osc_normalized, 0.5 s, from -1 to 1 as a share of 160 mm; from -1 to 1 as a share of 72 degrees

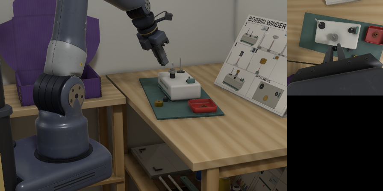R 554 125 941, 47 -2 -88, -7 -100 -1, 16. Base. Camera -562 -1095 1337, 61 73 -30, 76 -65 -2

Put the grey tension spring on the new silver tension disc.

[0.133, -0.021, 0.063, 0.000, 0.001, -0.004, 0.99, 0.000, 0.000, 0.000]
